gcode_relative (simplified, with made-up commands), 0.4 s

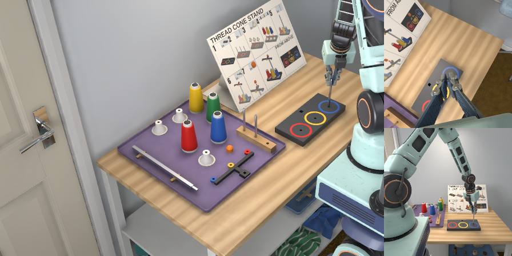R 395 -377 147, 21 -22 -95, -71 -70 1, 7. Base. Camera -394 1028 1287, 56 -52 -65, -72 -69 -7

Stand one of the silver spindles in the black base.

G91 G1 X0.3 Y-4.2 Z-3.1 A0.5 B-0.1 C0.0 S0.0
